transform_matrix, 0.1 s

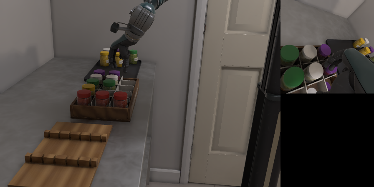R 471 -92 124, 1 0 -100, 70 -71 0, 55, tips 15 12 124, 23 82 125, 7 81 125, -10 40 66, -21 39 60. Base. Camera 316 1021 446, 6 -93 -36, -100 -8 3
matrix: 0.710 0.704 0.008 0.471 0.704 -0.710 0.002 -0.092 0.007 0.004 -1.000 0.124; gripper: 0.055; thumb: 0.015 0.012 0.124; index: 0.023 0.082 0.125; middle: 0.007 0.081 0.125; ring: -0.010 0.040 0.066; little: -0.021 0.039 0.060
base: 0.000 0.000 0.000

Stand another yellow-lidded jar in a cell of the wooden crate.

matrix: 0.710 0.704 0.007 0.480 0.704 -0.710 0.000 -0.145 0.005 0.005 -1.000 0.122; ring: -0.010 0.041 0.066
